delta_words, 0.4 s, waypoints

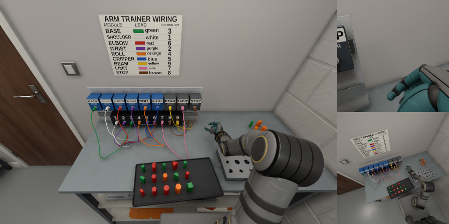R 229 550 537, -53 54 66, 70 -16 70, 13, tips 13 21 104, 13 58 106, 5 36 62. Base. Camera 667, 0 64 77, 100 0 0

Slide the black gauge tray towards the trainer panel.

R right 1 up 1 near 2 tipaway 0 open 1t500499500i500500500m500500500 B439456501
